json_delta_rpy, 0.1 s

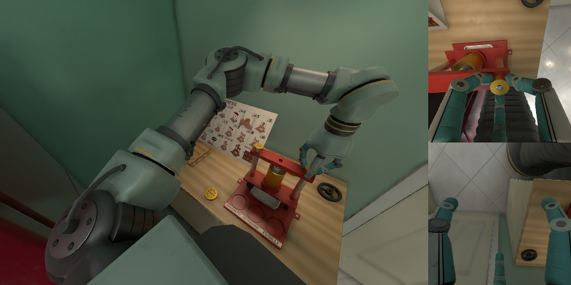R 399 -289 190, 0 0 -100, 37 93 0, 142, tips 0 -82 147, 71 41 147, -71 41 147. L 494 40 253, 0 0 -100, 51 -86 0, 24, tips 0 19 145, 17 -11 146, -19 -10 146. Base. Head 44 39. Camera 88 58 595, 56 53 -64, 69 -72 0

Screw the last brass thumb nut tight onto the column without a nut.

{"left": {"rotation": {"roll": 0.1, "pitch": 0.0, "yaw": -6.7}, "grip": 0.07, "thumb": {"thumb_x": 0.0, "thumb_y": 3.1, "thumb_z": 2.0}, "index": {"index_x": 3.0, "index_y": -1.9, "index_z": 3.0}, "middle": {"middle_x": -3.0, "middle_y": -1.9, "middle_z": 3.9}}}
